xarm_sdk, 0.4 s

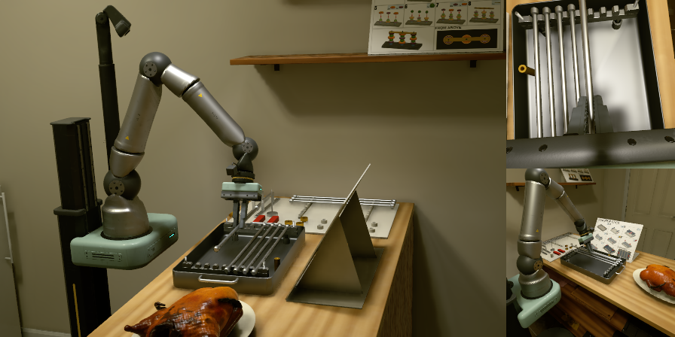R 446 -59 115, 1 -42 -91, -100 -2 0, 9. Base. Camera 1052 -1711 690, -31 92 -23, 95 31 -4
arm.set_servo_cartesian([446.2, -59.0, 115.5, -179.7, -25.0, -88.9])
arm.set_gripper_position(68)
base.move(0.0, 0.0, 0.0)

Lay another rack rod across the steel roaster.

arm.set_servo_cartesian([445.5, -58.3, 82.8, -179.7, -25.0, -88.4])
arm.set_gripper_position(0)
